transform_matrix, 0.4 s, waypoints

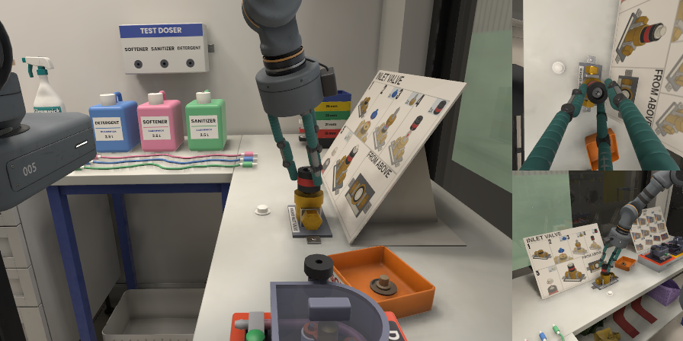R 536 179 104, 23 26 -94, 58 74 35, 42. Camera 464 -437 311, -4 95 -32, 100 3 -2
matrix: -0.782 0.579 0.229 0.536 0.623 0.737 0.264 0.179 -0.016 0.349 -0.937 0.104; gripper: 0.042

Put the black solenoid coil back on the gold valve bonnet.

matrix: -0.782 0.579 0.229 0.536 0.623 0.737 0.264 0.179 -0.016 0.349 -0.937 0.097; gripper: 0.033
